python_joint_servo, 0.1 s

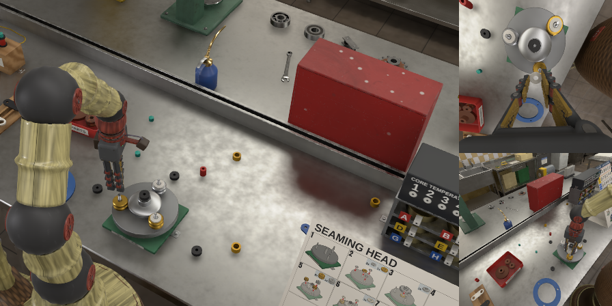R joints -35 -9 34 114 1 40 -89, 359 235 157, 0 1 -100, -83 -55 -1, 27. Torso joints 268. Base. Camera -287 -689 1467, 52 44 -73, 68 -73 5
arm.servo_j([-0.615, -0.151, 0.599, 1.992, 0.010, 0.694, -1.548])
arm.gripper.move(0.027)
torso.move(0.268)
base.move(0.000, 0.000, 0.000)

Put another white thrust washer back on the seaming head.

arm.servo_j([-0.609, -0.155, 0.617, 2.015, 0.005, 0.662, -1.707])
arm.gripper.move(0.019)
